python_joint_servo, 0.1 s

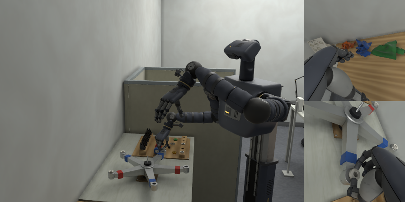R joints -38 27 42 108 68 -66 -48, 264 -484 841, -5 0 -100, 95 30 -4, 10, tips 16 30 106, 18 64 108, 6 45 63, -10 43 56, -22 42 51. L joints 103 32 -73 103 71 -98 66, 545 97 1280, 0 0 -100, -100 0 0, 96, tips 15 12 123, 21 -106 124, 4 -106 125, -13 -107 122, -28 -104 102. Torso joints 790. Base. Camera 1134 1150 1672, -42 -87 -26, -90 43 0
right.servo_j([-0.659, 0.463, 0.730, 1.881, 1.181, -1.159, -0.842])
right.gripper.move(0.010)
right.move_thumb(0.016, 0.030, 0.106)
right.move_index(0.018, 0.064, 0.108)
right.move_middle(0.006, 0.045, 0.063)
right.move_ring(-0.010, 0.043, 0.056)
right.move_little(-0.022, 0.042, 0.051)
left.servo_j([1.796, 0.563, -1.271, 1.798, 1.239, -1.709, 1.158])
left.gripper.move(0.096)
left.move_thumb(0.015, 0.012, 0.123)
left.move_index(0.021, -0.106, 0.124)
left.move_middle(0.004, -0.106, 0.125)
left.move_ring(-0.013, -0.107, 0.122)
left.move_little(-0.028, -0.104, 0.102)
torso.move(0.790)
base.move(0.000, 0.000, 0.000)

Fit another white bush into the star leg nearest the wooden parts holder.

right.servo_j([-0.664, 0.418, 0.755, 1.847, 1.264, -1.112, -0.956])
right.gripper.move(0.000)
right.move_thumb(0.019, 0.054, 0.091)
right.move_index(0.024, 0.037, 0.089)
right.move_middle(0.006, 0.045, 0.062)
right.move_ring(-0.010, 0.043, 0.055)
left.servo_j([1.797, 0.559, -1.272, 1.792, 1.239, -1.709, 1.156])
